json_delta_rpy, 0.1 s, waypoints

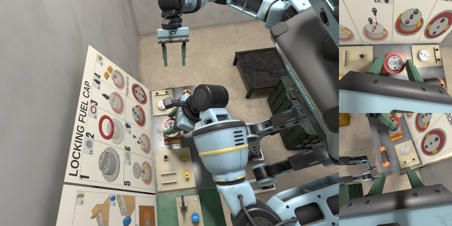R 515 -235 126, 6 57 -82, 100 -10 0, 58. L 562 -4 69, 55 -16 -82, -27 -96 1, 58. Base. Camera 558 311 649, 0 -53 -85, -99 11 -7

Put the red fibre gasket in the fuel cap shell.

{"right": {"position": {"x": -0.3, "y": -0.2, "z": 0.1}, "rotation": {"roll": 0.3, "pitch": 0.0, "yaw": -0.5}}, "left": {"position": {"x": 0.9, "y": -0.7, "z": -6.3}, "grip": 0.41}, "base": {"forward": 0.4, "left": -0.2, "turn_left": 0.0}}
